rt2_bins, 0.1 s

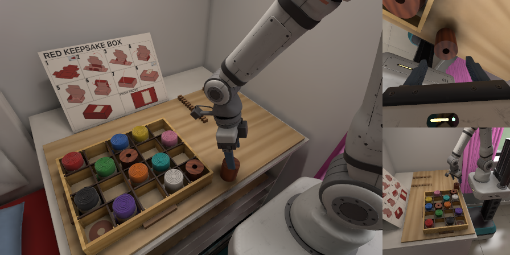R 319 50 121, -24 -17 -96, 61 -79 -1, 76. Base. Camera 75 399 593, 58 -44 -68, -57 -82 5

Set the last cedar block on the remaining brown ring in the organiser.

0 128 128 121 128 128 128 79 128 128 128
